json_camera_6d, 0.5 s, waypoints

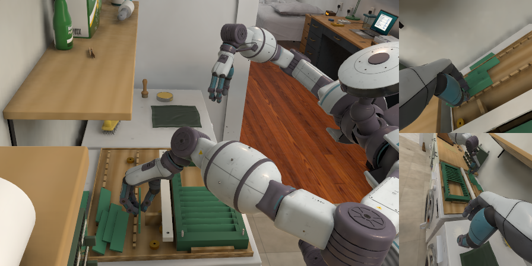R 86 -156 1607, -7 87 48, -48 39 -78, 56, tips 21 19 153, 34 96 154, 9 96 155. L -169 204 1117, -15 88 46, 99 8 15, 0, tips 21 -48 153, 29 -68 154, 5 -68 154. Base. Camera 825, 7 -87 -48
{"right": {"position": [0.086, -0.156, 1.607], "rotation": [0.874, 0.289, -0.392, -0.481, 0.392, -0.784], "gripper": 0.056, "thumb": [0.021, 0.019, 0.153], "index": [0.034, 0.096, 0.154], "middle": [0.009, 0.096, 0.155]}, "left": {"position": [-0.169, 0.204, 1.117], "rotation": [-0.092, -0.475, 0.875, 0.985, 0.085, 0.150], "gripper": 0.000, "thumb": [0.021, -0.048, 0.153], "index": [0.029, -0.068, 0.154], "middle": [0.005, -0.068, 0.154]}, "base": [0.000, 0.000, 0.000]}

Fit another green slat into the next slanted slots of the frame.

{"right": {"position": [0.086, -0.156, 1.607], "rotation": [0.874, 0.289, -0.392, -0.481, 0.391, -0.785], "gripper": 0.057, "thumb": [0.021, 0.019, 0.153], "index": [0.034, 0.096, 0.154], "middle": [0.009, 0.096, 0.155]}, "left": {"position": [-0.105, 0.146, 1.187], "rotation": [0.396, -0.301, 0.867, 0.918, 0.156, -0.365], "gripper": 0.000, "thumb": [0.024, -0.071, 0.143], "index": [0.029, -0.053, 0.148], "middle": [0.006, -0.060, 0.150]}, "base": [0.000, 0.000, 0.000]}
